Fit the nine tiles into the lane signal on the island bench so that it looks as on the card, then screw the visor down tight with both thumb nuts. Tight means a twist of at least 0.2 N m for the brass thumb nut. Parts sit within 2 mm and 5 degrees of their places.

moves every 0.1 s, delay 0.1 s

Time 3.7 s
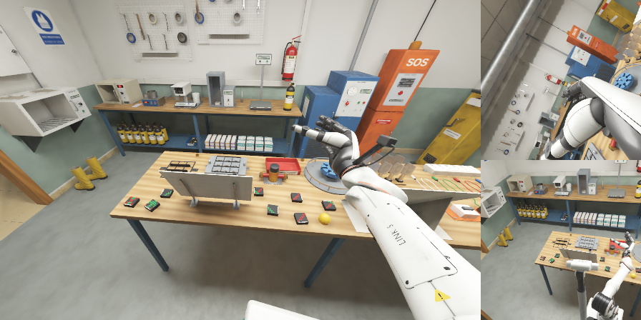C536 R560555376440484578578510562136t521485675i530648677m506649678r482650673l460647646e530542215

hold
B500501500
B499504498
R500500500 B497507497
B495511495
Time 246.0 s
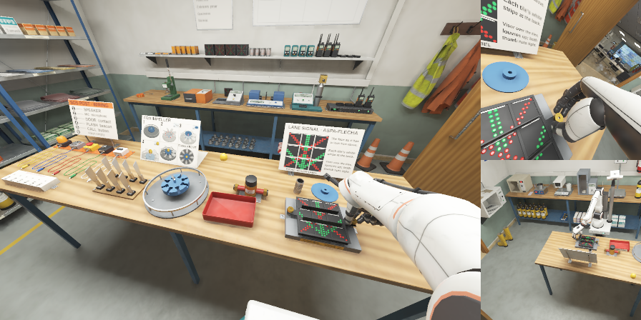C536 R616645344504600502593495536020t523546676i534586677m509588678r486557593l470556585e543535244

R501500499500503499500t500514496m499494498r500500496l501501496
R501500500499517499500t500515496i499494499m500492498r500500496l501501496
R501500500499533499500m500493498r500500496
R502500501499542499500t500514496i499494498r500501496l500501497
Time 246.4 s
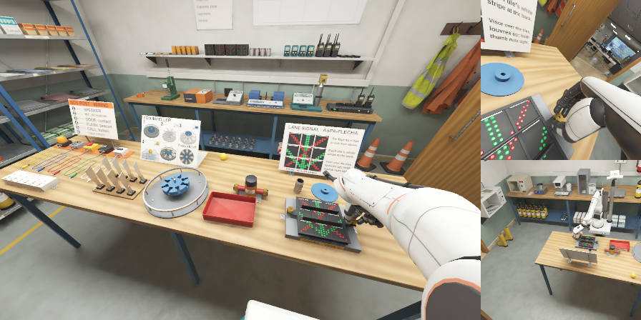C536 R616645344505600501598495518016t523548676i533585677m509586677r486557588l470557579e544535246

R502500501499544499500i499494498r500501496l500501497
R502500501499546500500t500515495r500501496l500501497
R502500501499548500500r499501496l500501497
R502501500498550500500
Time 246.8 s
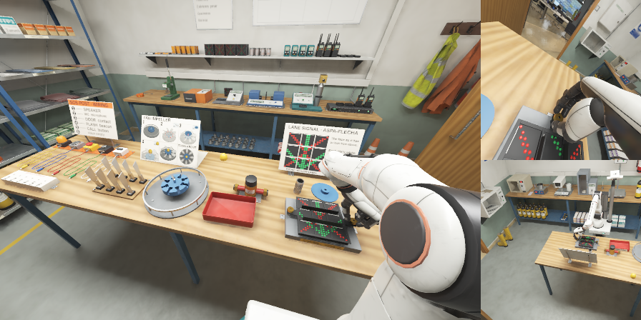C536 R616645344505600499588495452016t522548676i534584677m508586677r486558583l470558575e551537265

R502501500498551500500r499501497l500501497
R502500500499550501500
R502500499500551501500t502514496r500502498
R501501499500551501500
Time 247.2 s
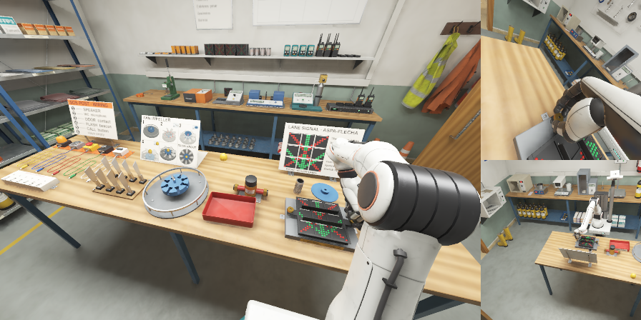C536 R616645344502600495529495404015t522549676i534584677m508587677r486559580l469559572e560546286

R501501499500551501500
R501501499500551501500
R501501499500551501500
R500500499500549501500
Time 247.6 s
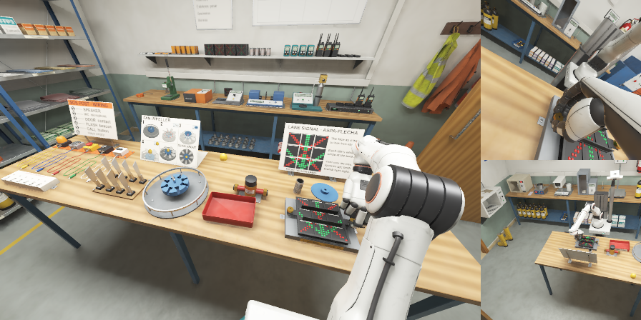C536 R617645344499600495454495411015t523549676i534585677m508586677r486560579l469559572e573555295

R500500498501547501500i498492497
R500500498502543501500
R499500499502537500500t500510497i499494498m500495498
R499499499502523500500t500503499i500498500m500498500
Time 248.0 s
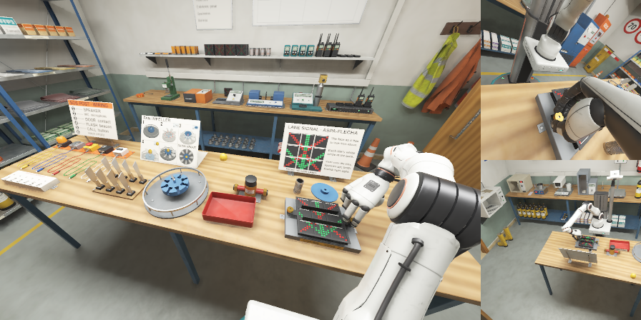C536 R617645344496600496408495461015t523549676i534585677m508586677r486560579l469559572e582556291

R499498500502504501500t500499500i500501500m500501500
R499497500501483501500t500499500i500502500m500502500
R499497501501466500500t500499500i500502500m500502500
R498498501501457500500t500498500i500502500m500503500
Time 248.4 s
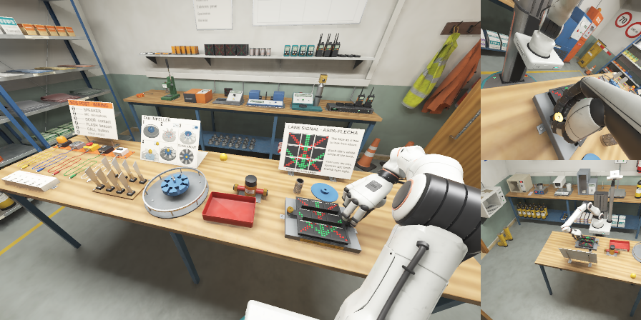C536 R617645344495600498410495457020t523547676i534587677m508588677r486560579l469559572e582555289

R498499501500452500500t499494500i500506500m500506500r500499502l500499502
R498499500499449499500t498489500i499510500m500508500r500496504
R498499500498447499500t498491500r500498508l501497507
R499498499498446499500t499495500i500504500r500499506l501498504
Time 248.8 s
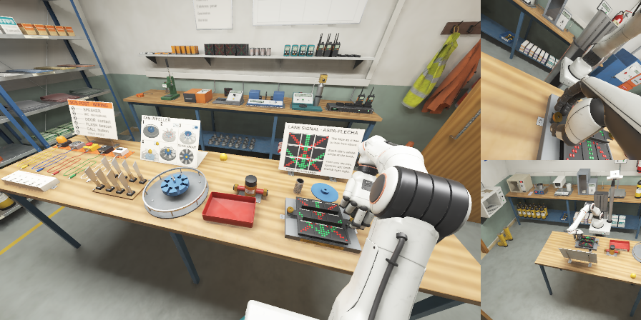C536 R616645344498600497461496408036t522538676i534596678m508595677r486558582l469558574e575555294

R499498499499445499500r500500504l501498508
R499498499499446499500i500499500r500501505
R499498499499446499500r500501505l501499505
R499498499499447499500r500500503
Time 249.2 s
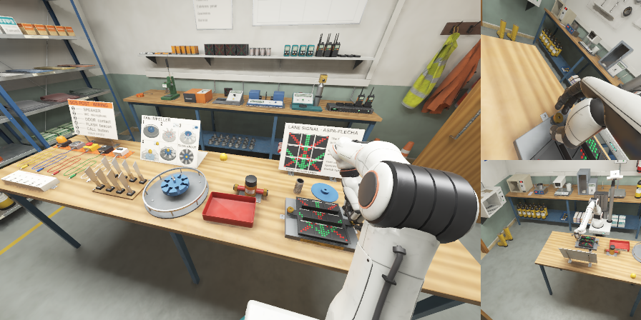C536 R616645344501600496541495409040t522535676i534597678m508597677r486558590l469556583e562547288

R499498498500447499500t500501500i500499500m501498500r500499503l501500502
R499499498500447499500t499506501i500493501m501493501l500500501
R498500497500451499500t499509501i500489501m500489501
R498501497500470499500t498497500i500488500m500489500
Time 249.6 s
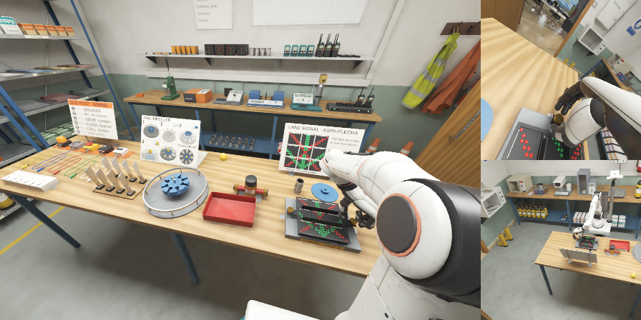C536 R616645345504600498594496465032t524540677i534593678m509592678r486557593l470555585e552538268

R499501497500489499500t498502499i500497499m500497499
Rt498507498i499498498m500497498r500500497l501501497
Rt499510499i499498499m499497498r500500496l501501496
Rt500509498i499497499m499496498r500500496
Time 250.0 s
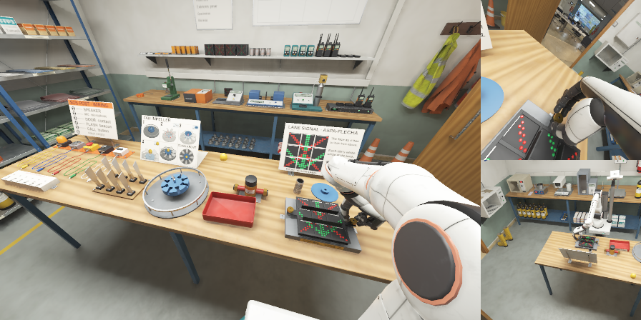C536 R616645344505600499598495482020t522546675i533586677m509587678r486557592l470556583e549536259

R500500499499503499500t500507498i500496499m500495498r500500496l500501496
R501500500499521499500t500509498i500495499m500494498r500501496
R502500500500541499500m500493498l500501497
R501500501499551500500t501511498i499496499r499501498
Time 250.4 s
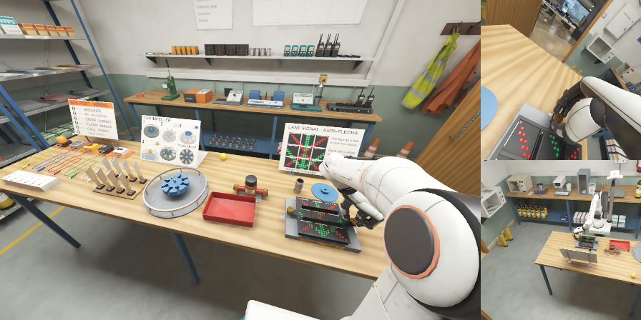C536 R616645344505600499592495460018t521547676i534584677m509587678r486558587l470557578e550536263

R501500501499554500500t503513497i499495499m500492497r499501498l500500498
R501501501499556500500t504514496i499494498m499491496
R502501500499555501500
R501501500500537501500t504515495i498493497m499490496r500501499l501501499
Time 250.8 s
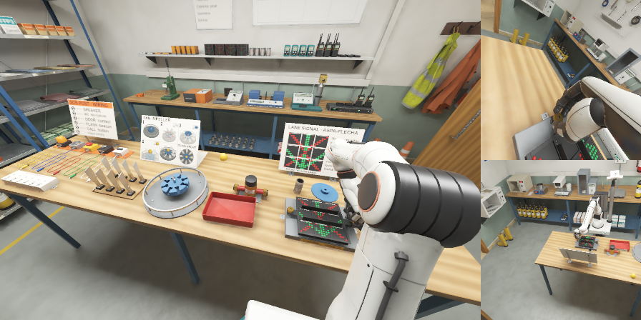C536 R616645344503600495533495406015t520548676i534584678m509586678r486558584l469557576e560545285

R500500500500516501500
R499500499t506516495i498492497m500489496r500501498
hold
R499500499500501501500t506518495i498491498l500500499
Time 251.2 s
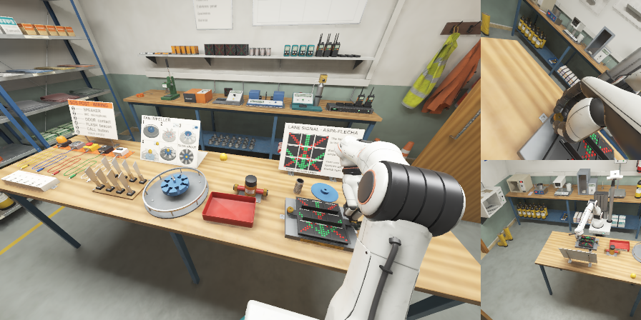C536 R616645344501600495510495401014t520549675i534584677m508586677r486559583l469558576e565550292

R500500499500515500500t506519494i497490497m500488495r500501498
R500500499500532500500
R500500499500528500500t507521493i497489496l501501499
R500500500500513501500
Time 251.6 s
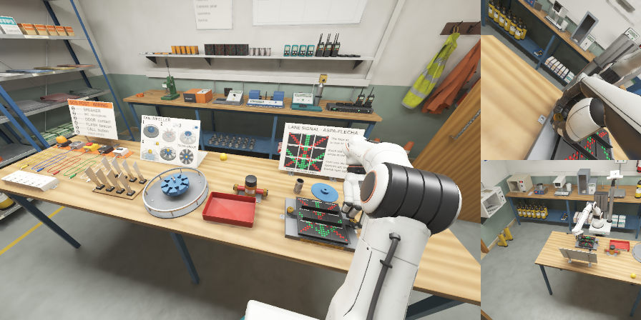C536 R617645344500600494481494402014t519549675i534583677m509586678r486560582l469558575e569553294

Rt509523492i497489496m499486494r500501498l500501499
hold
R498500499501502500500
R499500499501516500500
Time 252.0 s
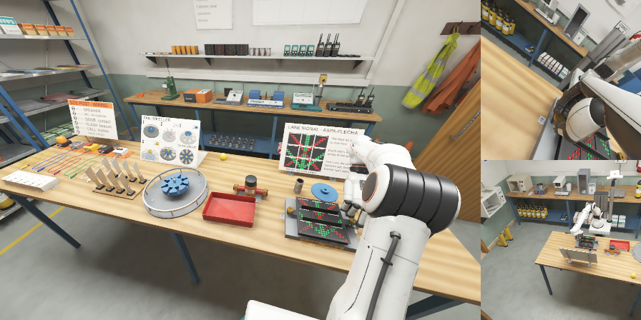C536 R617645344499600494476494403014t519549675i534583677m508586678r486561580l469559573e571555295

R499500499500533500500
R499500500500529500500t510523492i497488496l501500499
R499500500501513501500
hold
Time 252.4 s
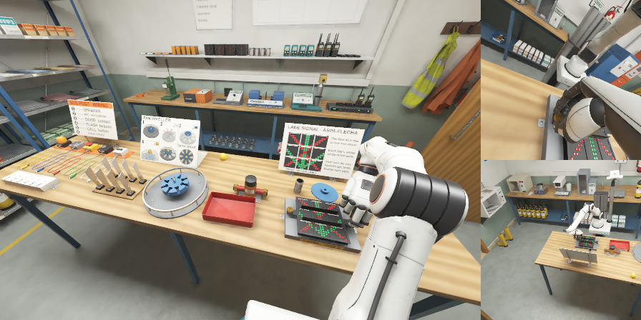C536 R617645344498600494445494417014t518549675i534583677m508586678r486561580l469559573e576557296

Rt512524492m500485494
hold
R498500500500509500500t513524492
R498500500500518500500
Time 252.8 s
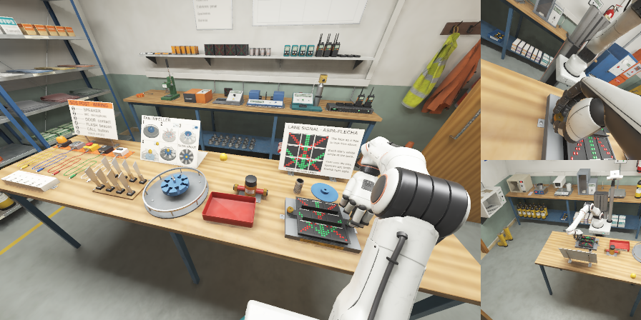C536 R617645344497600495444494418014t518549675i534583677m509586678r486561580l469559572e577557295

R498500500501523500500
R498500500501524500500
R498500500501517500500
Rt514525491
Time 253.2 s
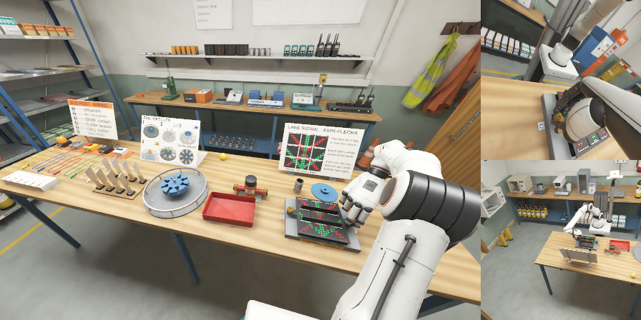C536 R617645344496600496421495439015t518549675i534583677m509587678r486561580l469559572e580557293

hold
Rt516525491
R498500501500502501500
R498500501500508501500
R498500501501516500500
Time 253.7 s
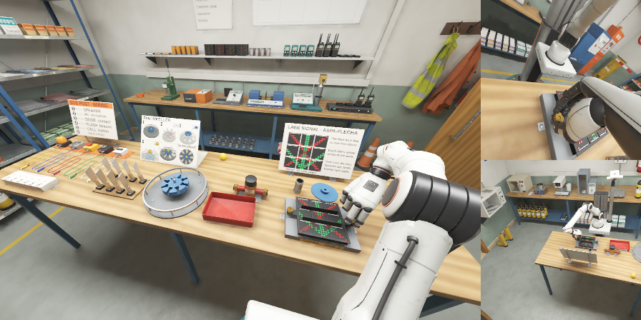C536 R617645344496600496420494440015t518549675i534582677m509587678r486561580l469559572e581557293

R497499502501519500500t507522492i497489496m499483493
R497499503501519500500t499518494i497490496
R498499505502513500500t489512495i498493497m499485494
Rt489513495
